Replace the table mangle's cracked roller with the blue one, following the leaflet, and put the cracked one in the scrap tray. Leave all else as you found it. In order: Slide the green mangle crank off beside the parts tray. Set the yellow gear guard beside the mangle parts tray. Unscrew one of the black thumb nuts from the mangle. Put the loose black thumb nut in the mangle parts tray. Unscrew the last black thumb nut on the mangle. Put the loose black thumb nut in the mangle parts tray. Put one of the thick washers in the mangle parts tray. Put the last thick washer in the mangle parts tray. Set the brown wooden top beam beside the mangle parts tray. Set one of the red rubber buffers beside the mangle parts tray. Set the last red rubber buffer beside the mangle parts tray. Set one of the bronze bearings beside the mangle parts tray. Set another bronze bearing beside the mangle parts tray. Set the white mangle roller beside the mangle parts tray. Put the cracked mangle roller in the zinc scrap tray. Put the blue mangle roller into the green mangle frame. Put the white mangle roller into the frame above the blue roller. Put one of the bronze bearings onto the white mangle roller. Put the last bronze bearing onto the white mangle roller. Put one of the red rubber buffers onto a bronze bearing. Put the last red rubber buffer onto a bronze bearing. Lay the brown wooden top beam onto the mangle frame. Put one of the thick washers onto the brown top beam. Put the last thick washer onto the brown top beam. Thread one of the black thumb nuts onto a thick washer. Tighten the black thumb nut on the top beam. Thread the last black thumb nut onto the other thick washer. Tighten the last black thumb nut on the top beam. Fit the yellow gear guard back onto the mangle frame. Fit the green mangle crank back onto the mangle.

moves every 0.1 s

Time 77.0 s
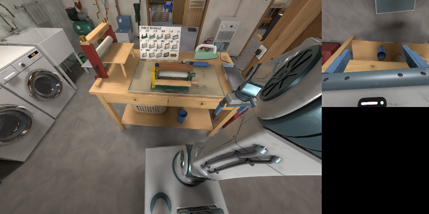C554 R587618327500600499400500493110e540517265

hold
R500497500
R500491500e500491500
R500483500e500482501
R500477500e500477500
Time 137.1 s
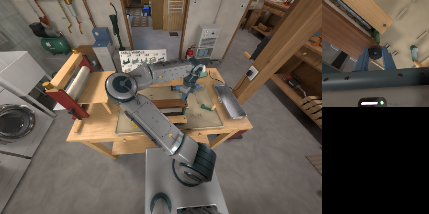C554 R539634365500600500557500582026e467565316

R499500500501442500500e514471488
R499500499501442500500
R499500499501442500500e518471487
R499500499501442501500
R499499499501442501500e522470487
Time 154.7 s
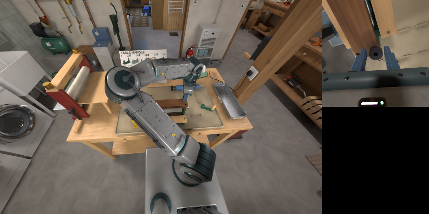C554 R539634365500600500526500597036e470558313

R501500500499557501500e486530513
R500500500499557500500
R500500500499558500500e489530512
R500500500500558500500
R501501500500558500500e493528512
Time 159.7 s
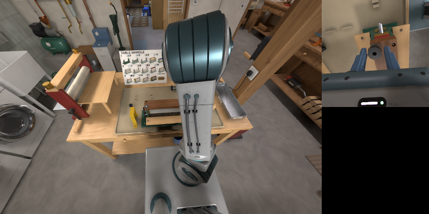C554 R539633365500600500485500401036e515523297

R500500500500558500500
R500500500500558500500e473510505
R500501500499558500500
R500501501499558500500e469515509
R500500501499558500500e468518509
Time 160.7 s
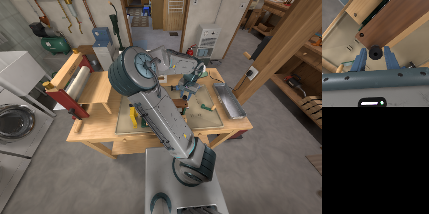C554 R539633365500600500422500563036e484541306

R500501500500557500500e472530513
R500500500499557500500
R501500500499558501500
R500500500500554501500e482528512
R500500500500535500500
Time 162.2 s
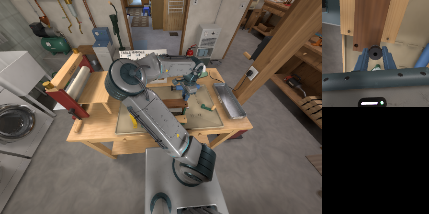C554 R539633365500600500456500590027e475550310

R501500499501442500500
R500500500501442500500e527471487
R500500500500442500500
R500500500500442500500e530475489
R500500500501442500500
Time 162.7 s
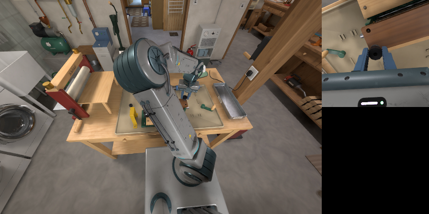C554 R539633365500600500400500507027e490536304

R500500500501442500500e532479490
R500500500500442500500
R500500500500442500500e532484492
R500500500501443500500
R500499500501443500500e528488493
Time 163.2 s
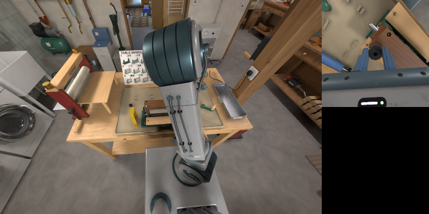C554 R539633365500600500436500423027e506526299

R500499499501442500500
R500499499501442500500
R499499499500446500500e519495496
R499497499500465500500
R500496499
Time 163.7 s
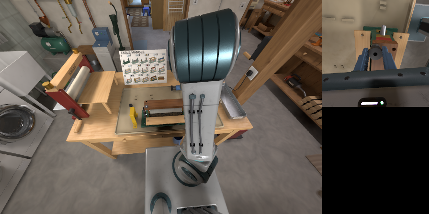C554 R539632365500600500524500403027e517523297

R500497499
hold
hold
R500493499
R500488499
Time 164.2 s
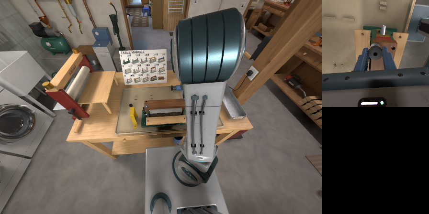C554 R539630365500600500524500403027e518522295

R500490499
hold
hold
hold
R506498502
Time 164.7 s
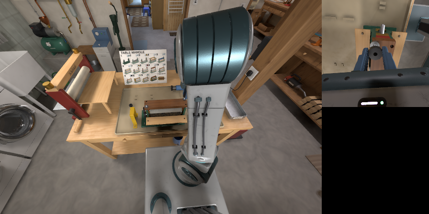C554 R540629365500600500524500403027e519522294

R513498505500501500500
R522505509500502501500
R528516511500503500500
R531529512501504500500e492515538
R530538512501504500500
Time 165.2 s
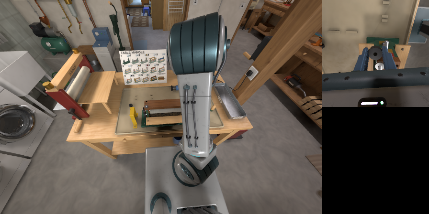C554 R551634369500600500519500402027e517526305

R527545510500504500500
R524548509500504499500
R520550508501504499500
R518550507501505500500e509527539
R516550506501505500500e511529538
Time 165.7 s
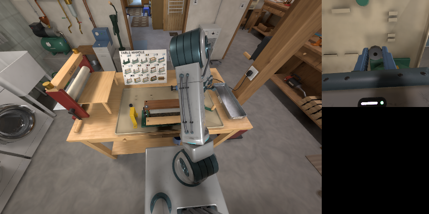C554 R563662374500600500511500401027e520539328

R514550505501504500500e514529535
R509545503500503500500
R505538502500502500500
R501526501
R500515500
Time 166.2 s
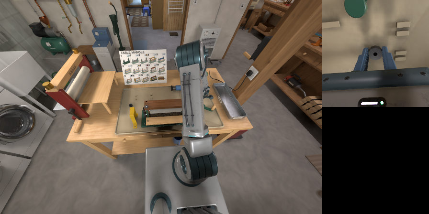C554 R567682375500600500507500400027e526551342

R500506499
hold
hold
R500503499500500500515
R500503499500500500512
hold
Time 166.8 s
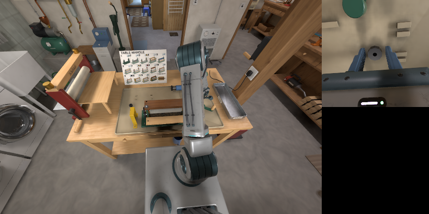C554 R567683375500600500507500400039e527552343

hold
R500499500
R500491500
R500479500
R497466499e487482481
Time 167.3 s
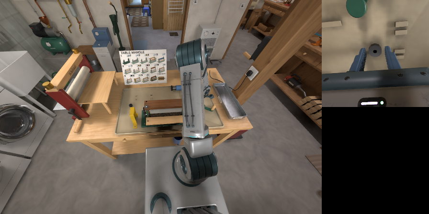C554 R567677375500600500507500400039e526550341

R493457497e482477475
R486453495
R481452493500500500503
R479453491
R478453491499500500495e485476460
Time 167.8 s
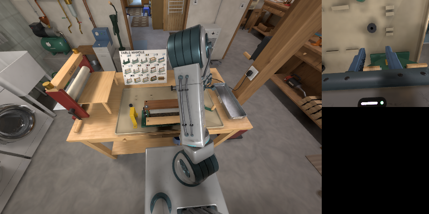C554 R559653372500600501507501400042e518536323

R478454491e488478460
R477454491e493479458
R474456490e498480457
R471461489e502482457
R471470489e505486464
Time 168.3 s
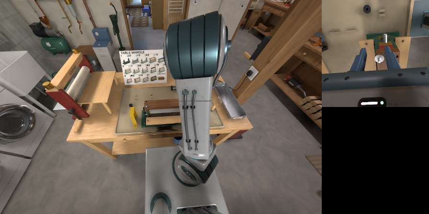C554 R545630367500600501507500400038e515524301

R476480491
R485490494
R493496498
hold
hold
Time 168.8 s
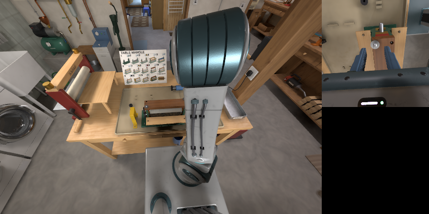C554 R540626365500600500507500400038e517522293

R500508501
R499516501
R499521501
R499520501500499500500
R499516500
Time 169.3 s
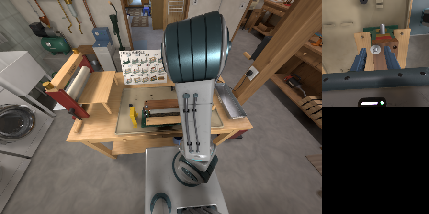C554 R539635365500600500508500400038e514524298

R500511501
hold
R500502500
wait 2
R500501500
R500499500
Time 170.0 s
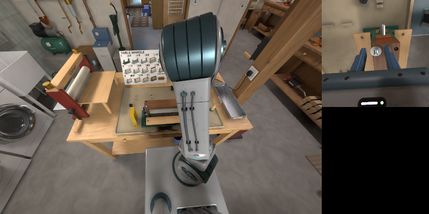C554 R539636366500600500508500400038e513525300

hold
hold
hold
R500499500500500500462
hold
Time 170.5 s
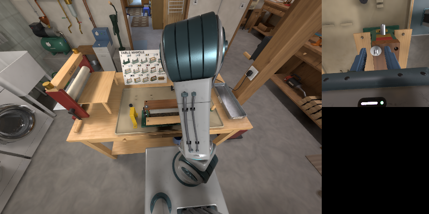C554 R539636365500600500508500400026e514524299

hold
hold
R501497500
R501492500
R500487500e502497492
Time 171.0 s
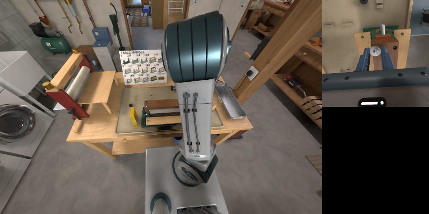C554 R539634365500600500508500400022e514524298

R500484500e503497490
R500487500e503497492
R500493500
hold
hold
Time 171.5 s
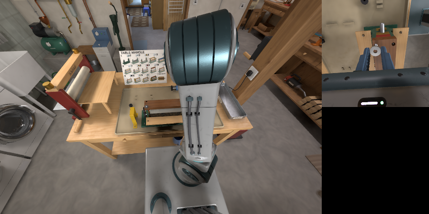C554 R539629365500600500508500400022e515523295

hold
R507498501
R516498504
R529505507
R538516509
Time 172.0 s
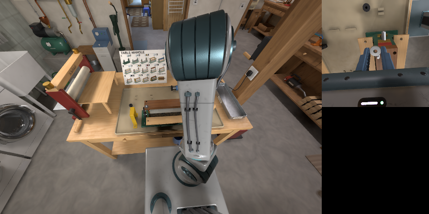C554 R548631368500600500508500400022e516523299

R542529510
R540538511e503521546
R536545510501501500500e506524547
R532548508e512525546
R530550507e517526543
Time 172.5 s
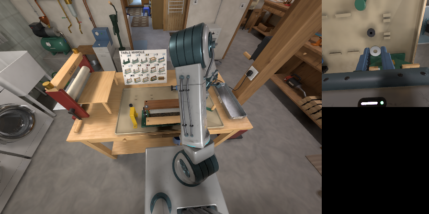C554 R567652372499600499507499400022e519534322

R528550507e521528541
R526551507e523530538
R524550506e524530535
R517545504
R508537502
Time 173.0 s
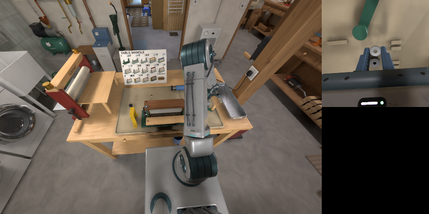C554 R578678375499600499507499400022e531550341

R502525501
R500515500
R500506501
hold
hold
R500501500
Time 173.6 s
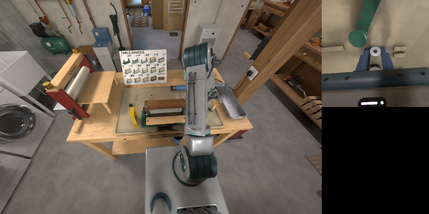C554 R578683375499600500507500400022e534554345

R500500500
hold
R500500500500500500515
R500500500500500500510
hold
hold
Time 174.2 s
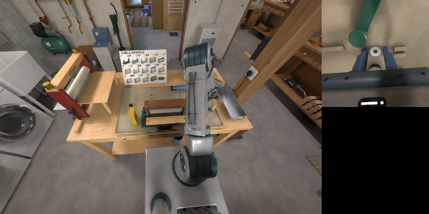C554 R578683375499600500507500400032e534554345

R500498500
R499486499
R497472499
R491458497
R483451495
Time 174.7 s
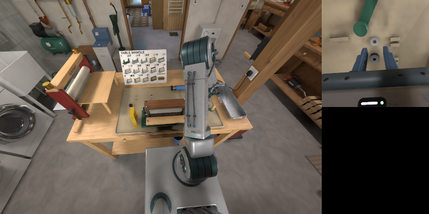C554 R576670374500600500507500400032e531547339

R477449494
R472451493500500500505e475471462
R468454492e475474460
R464456491
R461460489
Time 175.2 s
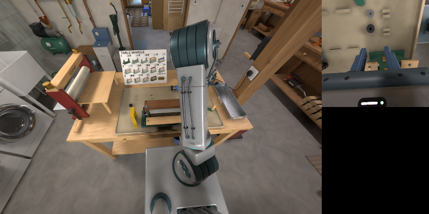C554 R560645370500600501507501400037e519532318

R458463489499500500500
R455467488
R452471488e495485458
R450476487e498488462
R448481487
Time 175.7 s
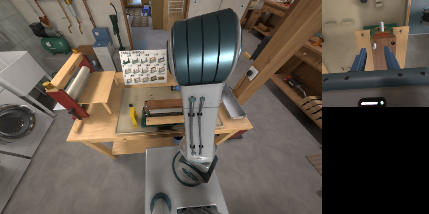C554 R535630364500600501507501400037e516522295

R447485487
R446488486499500501500
R445492486
R444495487e496499487
R444498486e489501490
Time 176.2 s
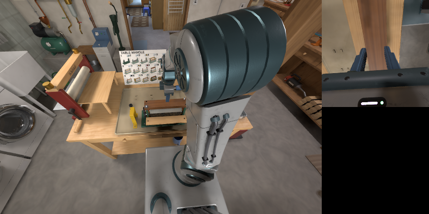C554 R507625357500600500507500400037e518519283

R444500486
R444501486
R447502487
R456502489
R468503491
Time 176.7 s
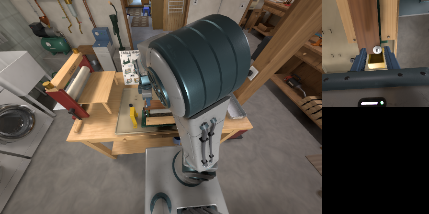C554 R481626350500600500507500400037e510521281

R483502495
hold
hold
hold
R500500500
R500501500
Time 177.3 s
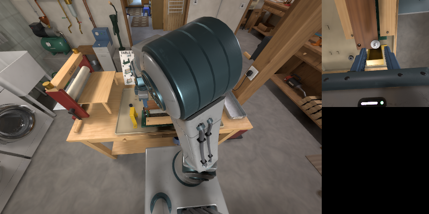C554 R478626350500600500507500400037e508521280

R500508500
R500515500
R500520501e483506504
R500520501
R500517500
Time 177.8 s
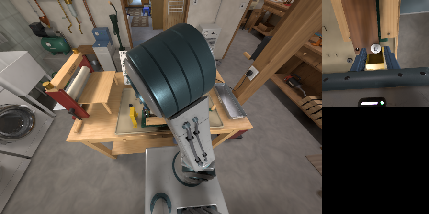C554 R478634350500600500507500400037e502524282

R500511500
R500506500
R500502500500499500500
hold
hold
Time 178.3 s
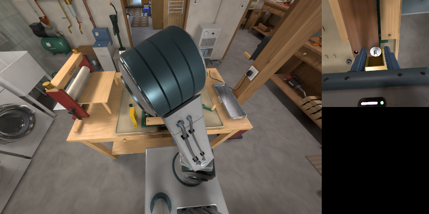C554 R478636350500600500508500400037e501524283

R500500500
R500499500
R500498500
hold
hold
R500500500500500500462
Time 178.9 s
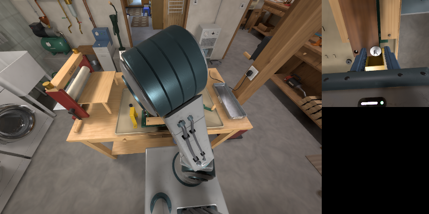C554 R478636350500600500508500400037e501524283

hold
hold
R500500500
R500499500
R500494500
R500488500
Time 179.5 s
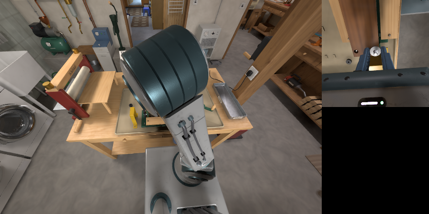C554 R478635350500600500508500400022e502524283

R500485500
R500485500
R500490500
hold
hold
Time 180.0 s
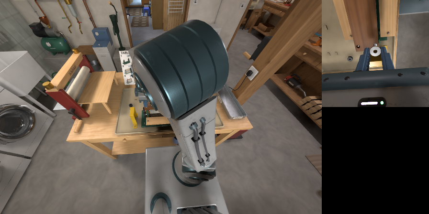C554 R478629350500600500508500400022e506522281

hold
R497498505
R492497511
R483501522
R476509531e461520519
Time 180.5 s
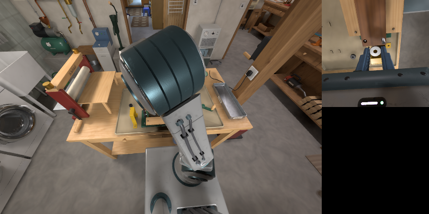C554 R473629356500600500508500400022e500524284

R473521535
R474530534
R477536531
R479540529
R479543527
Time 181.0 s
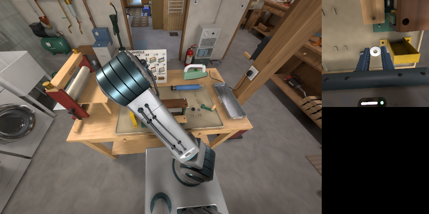C554 R461647373500600499508499400022e481540299

R480544525e474536528
R482545524e476537526
R482545523
R484545522
R487545518
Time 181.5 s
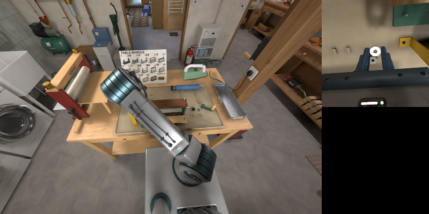C554 R451671384500600499508499400022e470559313

R491539511
R495531505
R499521502e494515505
R500513500
R500506500
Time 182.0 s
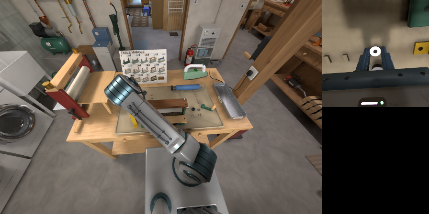C554 R450683387500600500508500400022e466569319

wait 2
R500501500
R500500500
hold
R500500500500501500514
R500500500500501500510
hold
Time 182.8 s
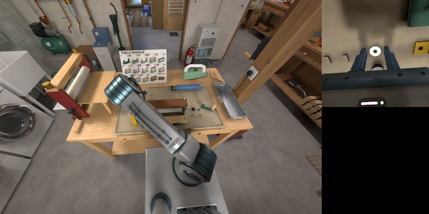C554 R450683387500600500507500400032e466570319

hold
R501497499
R502485499
R504471498
R510457495
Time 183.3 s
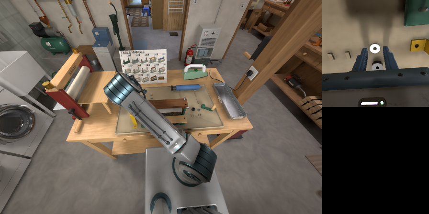C554 R450677386500600500507500400032e468565317

R515449493e513465481
R518445491e516464479
R519445490500500500540e519465479
R522447489500500499540e522466479
R526449488500500499537e524467479
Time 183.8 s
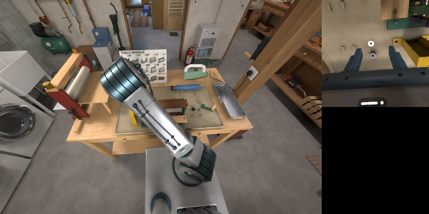C554 R459649382500600500507500400071e477547307

R530453485e526468478
R536458483e529469478
R542468479e532470478
R547479477e534473479
R551489475e535476481
